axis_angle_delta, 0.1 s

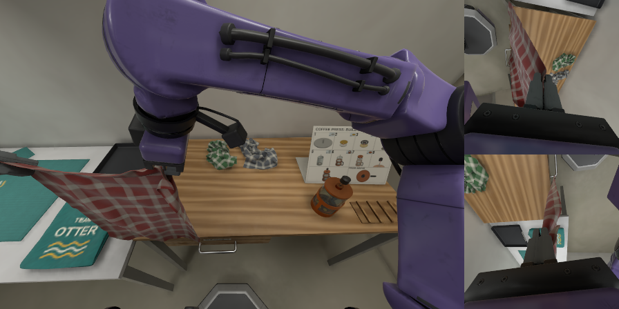R 322 113 1319, 16 26 -95, -98 -4 -18, 2. L 311 379 1332, 42 -25 -87, 91 3 42, 6. Base. Head 0 45. Camera 131 0 1546, 71 0 -71, 0 -100 0

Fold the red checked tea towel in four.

right position: -0.3 0.0 -0.2; rotation: -0.22 0.44 0.87 0.1; gripper: 0.1
left position: -0.3 0.0 -0.2; gripper: 0.0
base: 0.0 0.0 0.0
head: 0.1 0.0
